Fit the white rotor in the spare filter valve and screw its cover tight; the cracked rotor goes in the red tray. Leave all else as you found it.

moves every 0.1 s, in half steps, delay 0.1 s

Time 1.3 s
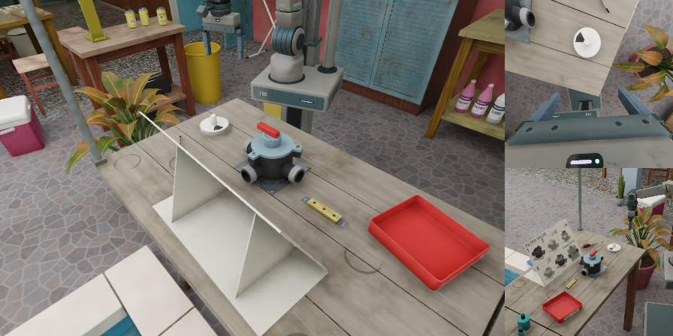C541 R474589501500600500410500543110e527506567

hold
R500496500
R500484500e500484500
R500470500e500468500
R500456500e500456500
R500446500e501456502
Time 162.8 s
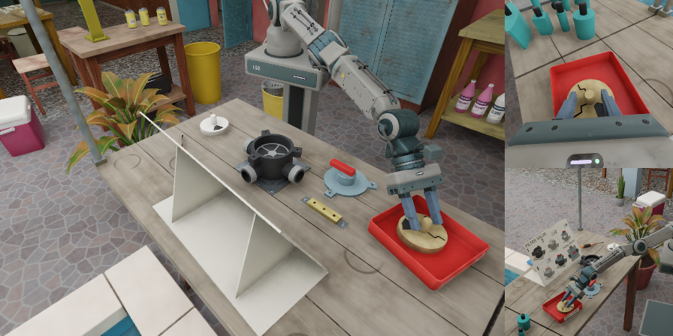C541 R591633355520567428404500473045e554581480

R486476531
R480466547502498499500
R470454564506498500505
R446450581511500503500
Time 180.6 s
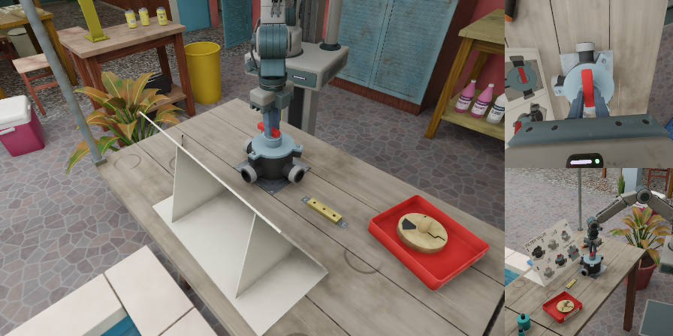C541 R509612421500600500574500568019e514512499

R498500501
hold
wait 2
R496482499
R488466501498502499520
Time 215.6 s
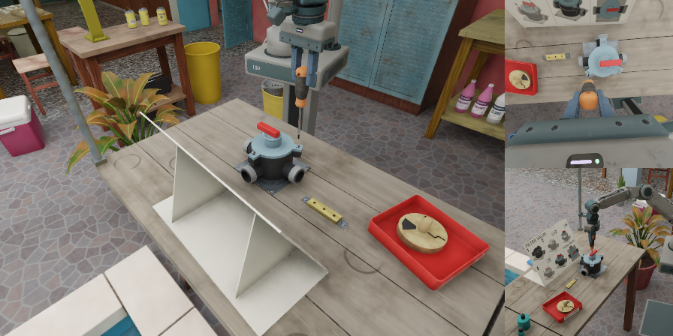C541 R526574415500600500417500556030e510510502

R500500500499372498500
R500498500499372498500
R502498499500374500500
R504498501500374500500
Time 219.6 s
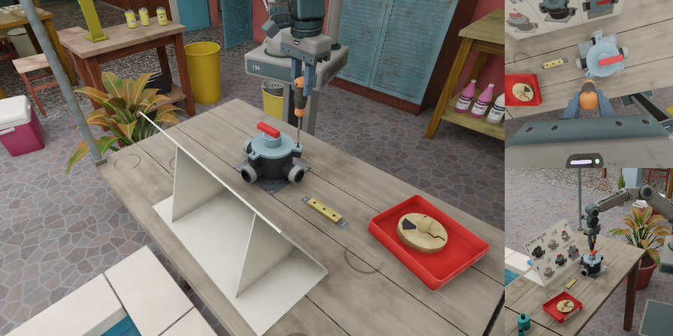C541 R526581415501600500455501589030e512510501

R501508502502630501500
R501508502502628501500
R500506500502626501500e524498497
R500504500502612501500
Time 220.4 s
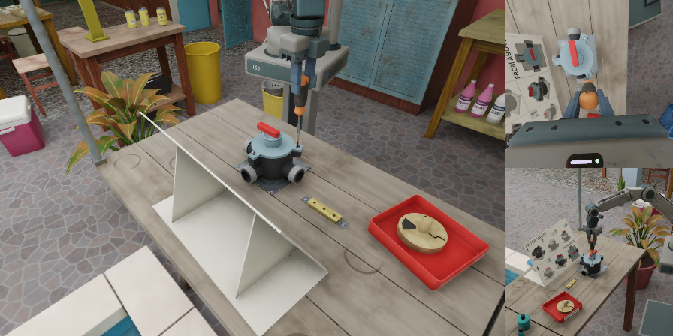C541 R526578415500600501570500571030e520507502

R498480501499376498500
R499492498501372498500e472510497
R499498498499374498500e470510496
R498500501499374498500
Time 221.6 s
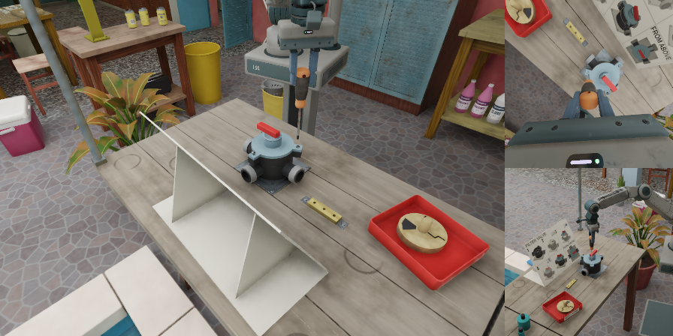C541 R525575415500600500402500482030e507512501

R500500500500424500500e482512497
R498498501500466500500
hold
hold
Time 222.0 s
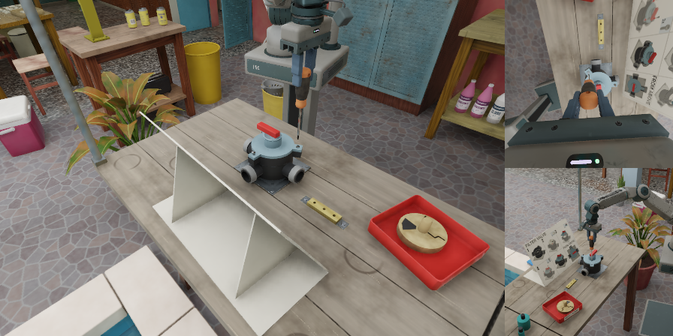C541 R526575415500600500427500432030e504514500

hold
hold
R502512501500486500500
R504524501500474500500
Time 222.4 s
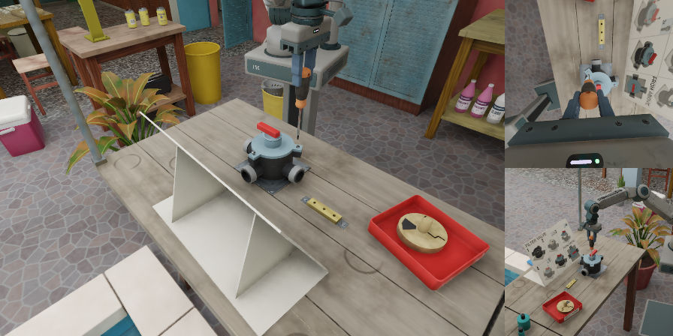C541 R526575415500600500428500431030e504514500

R502528501500474500500
R502520499499484498500
R500516500500506500500
R500516500500532500500
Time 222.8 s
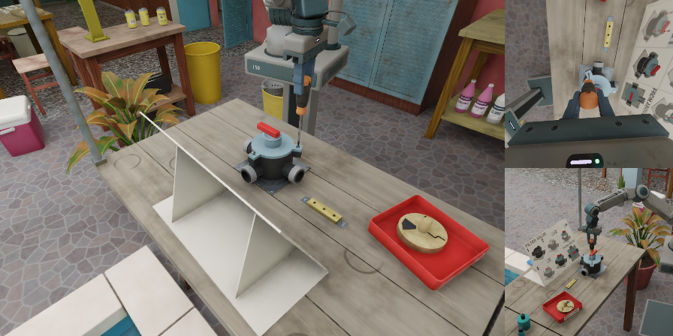C541 R526581415500600501437501422030e502516499

R501510502500570500500
R499510502500602500500
R498508501500622500500
R500508500502626499500e521492502
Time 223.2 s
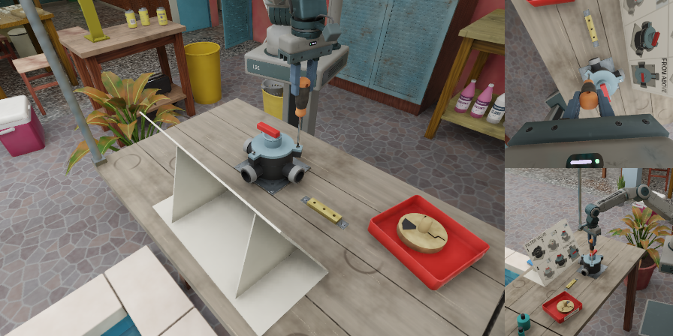C541 R526581415500600500403500474030e506513500

R500508500502628499500e519492503
R501510502502628501500e521490502
R501510502502630501500e523490502
R501510502502628501500
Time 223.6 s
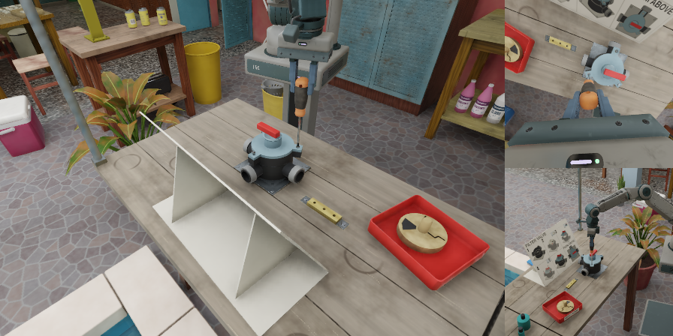C541 R526581415500600500413500550030e509511501

R499510502502628499500
R501512502502628499500
R501512502502628501500
R502510501502624501500
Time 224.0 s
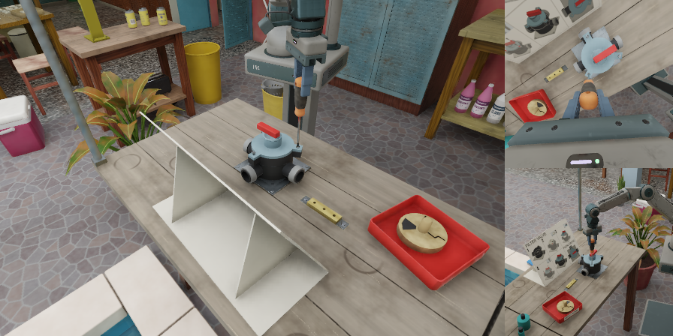C541 R526581415500600499495501600030e516508502

R501510502502612501500
R501510502502598499500e516500498
R501510502502580499500e510502497
R501510502502562499500
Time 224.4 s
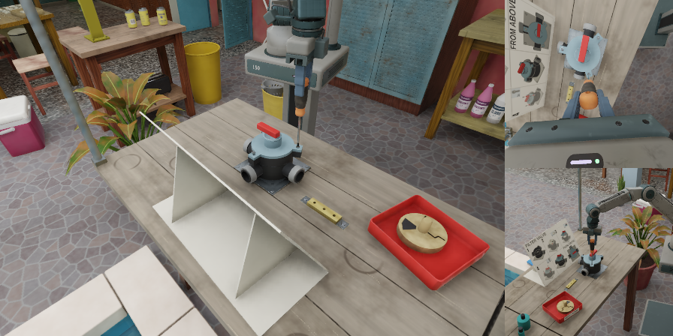C541 R526581415500600499558501582030e520507502

R501510502502538499500
hold
hold
hold
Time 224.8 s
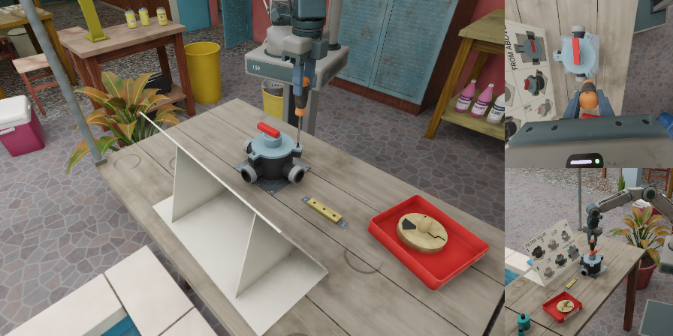C541 R526581415500600499569501572030e521507502

R498492501504498499500
R498476501504484499500
R498466501502458499500
R498468501500434500500
R496468501500410500500
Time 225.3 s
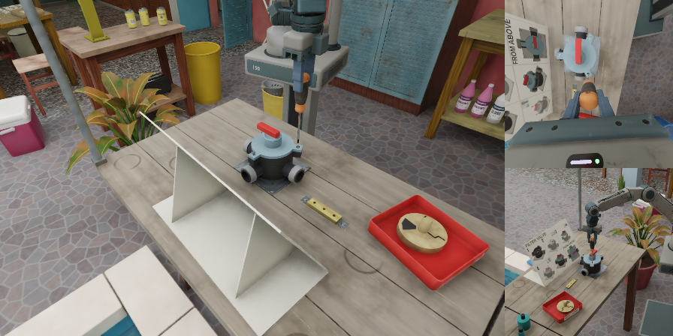C541 R526576415500600500554500584030e520507502

R496466499499394498500
R494464500499384498500
R491468498499382498500
R484476496500380500500e472510495
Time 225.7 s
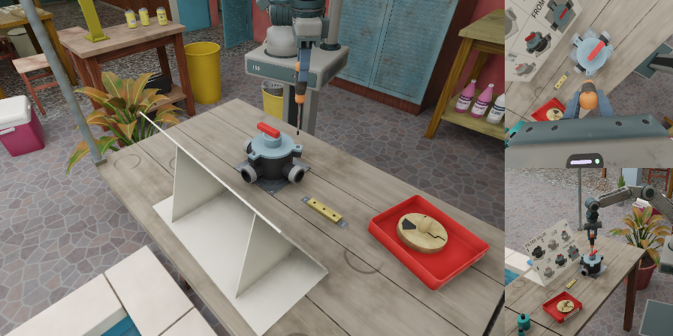C541 R525570415500600500482500598030e516508503

R479482493500380500500e469514494
R471490493499382498500e469516492
R467496493499382498500e471520492
R464498491500380500500e471522492
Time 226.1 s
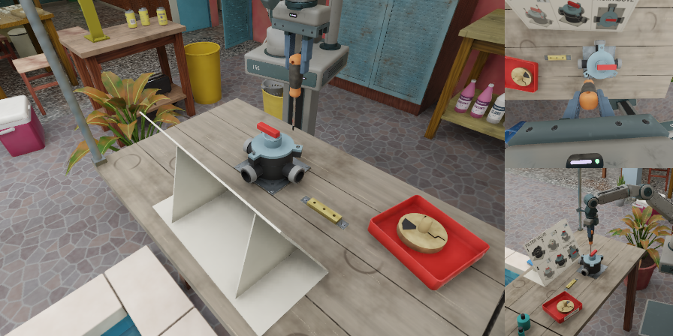C541 R521567414500600500421500561030e511510501

R465500493500380500500
R467500493500382500500
R467500493500382500500
R466498491500380500500
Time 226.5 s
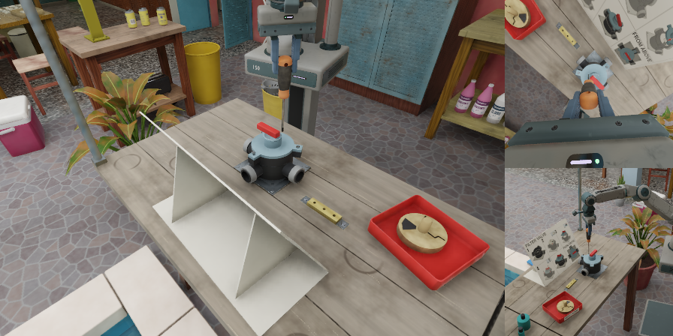C541 R513567412500600501404500472030e504515499

R464498491500380500500
R464498491499380498500
R465498493499380498500
R464500491500382500500
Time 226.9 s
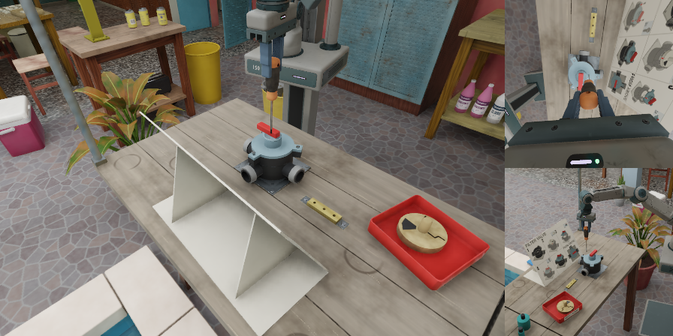C541 R506567410500600501457501410030e501520497

R466500491498382501500e482528488
R473504491500380500500
R476510494500380500500
R482520497499382498500
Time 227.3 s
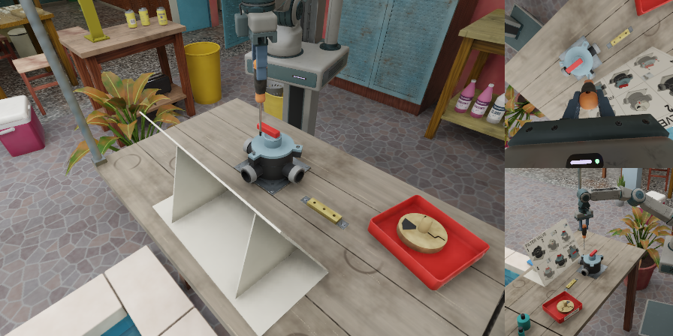C541 R499568409500600501539501408030e498525495

R487526497499386498500
R493526498500400500500
R497520497498420501500
R500510500500452500500
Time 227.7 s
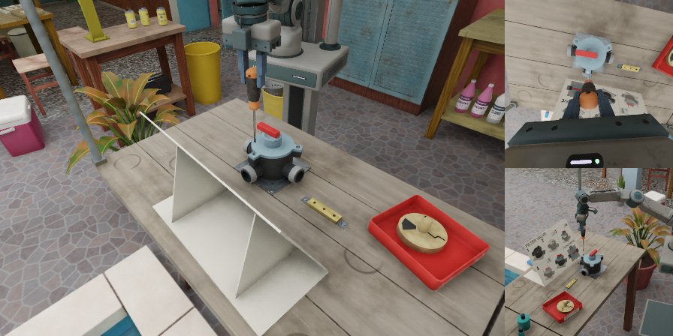C541 R497573408500600501588500453030e496527495

R499504502500480500500
hold
R500498500
R500498500500500500500
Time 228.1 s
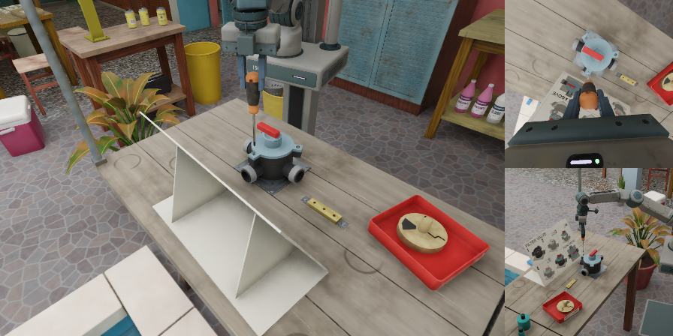C541 R497574408500600500596500473030e494528495

hold
R500502500
R497512503500498500500
R495526505
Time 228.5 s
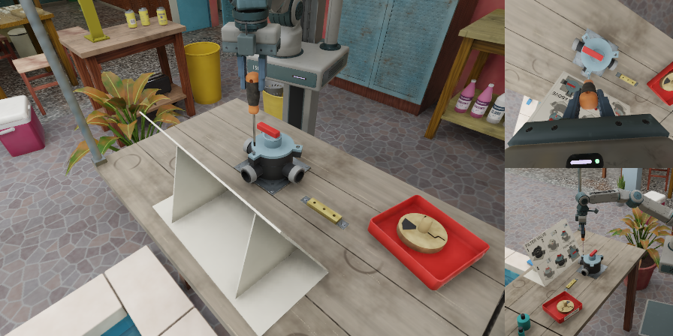C541 R497574408500600500596500473030e495528495

R495528505
R497522503500502500500
R501516502500516500500e488508501
R500514500500532500500e492506500
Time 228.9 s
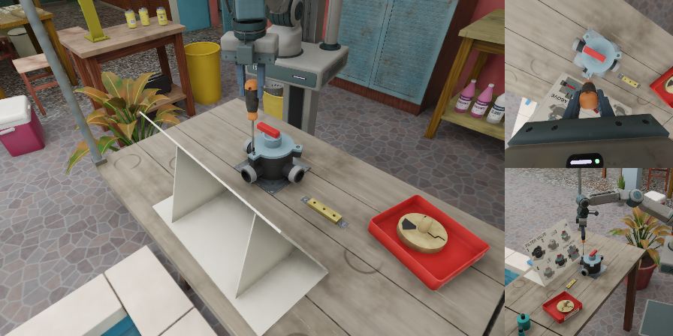C541 R496579409500600500596500474030e492528496

R500512500500552500500
R499512498501570498500
R499512498502594499500
R499510498502614499500
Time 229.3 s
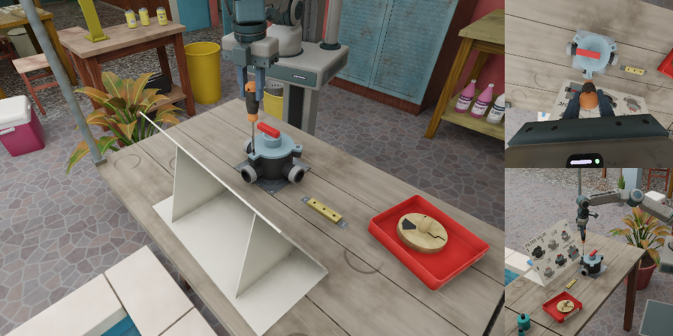C541 R496580409500600500578500437030e492528496

R501510498500626500500
R499510498500628500500e506494500
R499510498502628499500
R499510498502628499500
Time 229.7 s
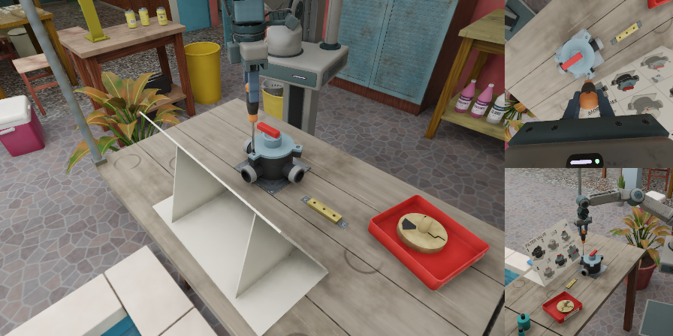C541 R496580409500600500502500400030e494526496

R499510498502628501500
R499510498501628502500
R498510501500630500500
R498510501500630500500
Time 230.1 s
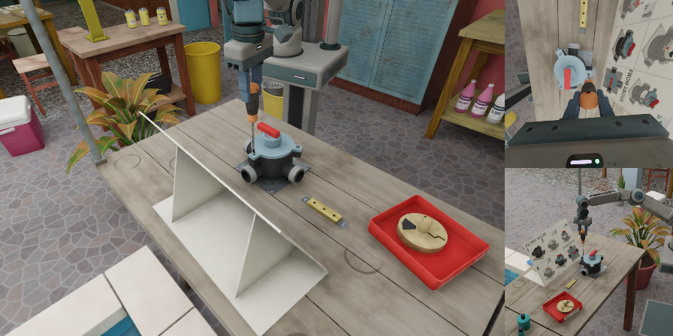C541 R496580408500600500431500428030e497524496

R498510501502628499500e508496500
R499510498502628501500e510498497
R500510500502628501500
R498510501502628501500
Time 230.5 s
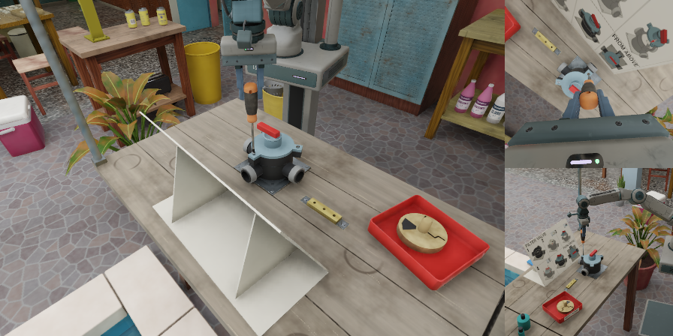C541 R496580409500600500400500509030e499522496

R499510502502628501500
R501510502502630501500
R501510502502630501500
R501510502502628501500
